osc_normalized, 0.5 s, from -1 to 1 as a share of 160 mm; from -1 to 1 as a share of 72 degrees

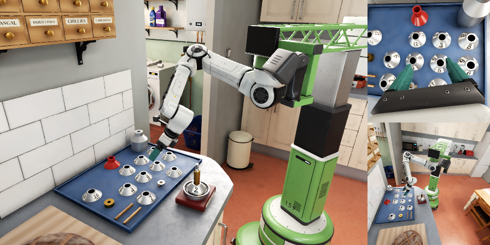R 723 -233 109, 37 -39 -84, -73 -69 0, 83. Base. Camera 1120 692 689, -46 -79 -40, -87 50 1

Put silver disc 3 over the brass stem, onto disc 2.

[0.178, -0.643, -0.165, -0.007, -0.002, 0.014, -0.78, 0.000, 0.000, 0.000]
